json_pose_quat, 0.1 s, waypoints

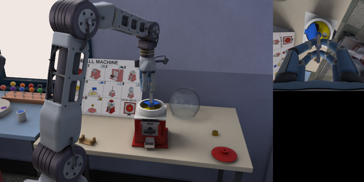R 755 -205 255, 0 0 -100, -94 -35 0, 9, tips 18 -13 146, 18 12 146, -18 5 143, -18 -5 143. Base. Camera -308 -373 728, 89 18 -41, 19 -98 -1
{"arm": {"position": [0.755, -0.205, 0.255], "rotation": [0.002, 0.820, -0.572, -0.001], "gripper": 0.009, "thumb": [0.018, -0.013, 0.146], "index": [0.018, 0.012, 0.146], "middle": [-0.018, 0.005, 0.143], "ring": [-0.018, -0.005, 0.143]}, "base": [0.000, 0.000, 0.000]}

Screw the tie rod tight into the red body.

{"arm": {"position": [0.760, -0.204, 0.255], "rotation": [0.000, 0.731, -0.682, -0.001], "gripper": 0.000, "thumb": [0.018, 0.003, 0.138], "index": [0.019, -0.012, 0.134], "middle": [-0.018, -0.012, 0.134], "ring": [-0.018, 0.010, 0.135]}, "base": [0.000, 0.001, 0.000]}
